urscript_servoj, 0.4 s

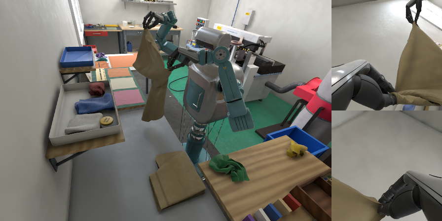R joints 112 53 -40 120 65 -80 42, 440 -196 690, 75 22 -62, 57 26 78, 0, tips 14 37 125, 22 50 125, 5 51 126. L joints 88 58 -26 123 84 -70 21, 433 185 590, 56 -35 -75, -52 55 -65, 0, tips 14 -35 125, 22 -49 125, 5 -49 127. Torso joints 348. Base. Camera 748 833 860, -35 -73 -59, -92 38 7
servoj([1.9518, 0.9217, -0.6905, 2.0938, 1.1330, -1.3963, 0.7353]) # right
rq_move(255) # right
set_thumb([0.014, 0.037, 0.125]) # right
set_index([0.022, 0.050, 0.125]) # right
set_middle([0.005, 0.051, 0.126]) # right
servoj([1.5394, 1.0108, -0.4526, 2.1505, 1.4669, -1.2290, 0.3598]) # left
rq_move(255) # left
set_thumb([0.014, -0.035, 0.125]) # left
set_index([0.022, -0.049, 0.125]) # left
set_middle([0.005, -0.049, 0.127]) # left
set_torso([0.348])
set_base([0.000, 0.000, 0.0000])

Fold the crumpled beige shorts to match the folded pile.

servoj([1.9877, 0.8886, -0.6844, 2.0474, 1.1361, -1.3981, 0.7102]) # right
set_thumb([0.019, 0.074, 0.107]) # right
set_index([0.018, 0.027, 0.113]) # right
set_middle([0.005, 0.040, 0.119]) # right
servoj([1.4943, 1.0017, -0.4398, 2.0908, 1.5838, -1.2209, 0.2100]) # left
set_thumb([0.019, -0.071, 0.108]) # left
set_index([0.018, -0.026, 0.114]) # left
set_middle([0.005, -0.035, 0.119]) # left
